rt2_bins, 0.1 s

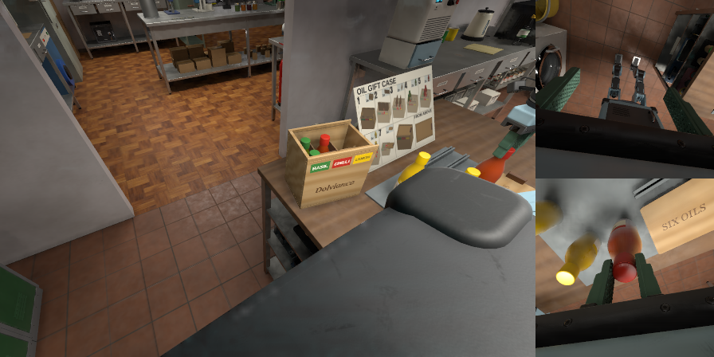R 163 -814 1074, -1 0 -100, -28 -96 0, 28. L 414 121 1383, 0 0 -100, 0 -100 0, 110. Base. Head -33 44. Camera 95 -46 1437, 60 -39 -70, -54 -84 0

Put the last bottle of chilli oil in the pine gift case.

0 128 128 146 128 128 128 253 128 128 128 128 128 128 0 128 128 128 128 128
